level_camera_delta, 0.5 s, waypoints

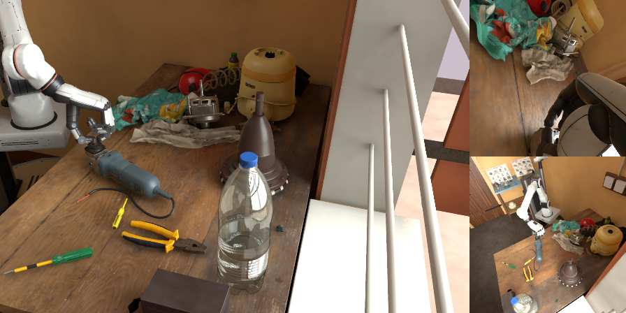R -376 688 1056, 14 96 -25, 87 0 49, 0, tips 25 55 155, 26 78 157, 9 61 105, -14 57 93, -31 55 84. Base. Camera 1511, 2 56 83, 100 -3 0

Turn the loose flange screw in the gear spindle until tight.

R499501499500551501500t501505498i501494497m500499496r500500496l501501496 B500500500
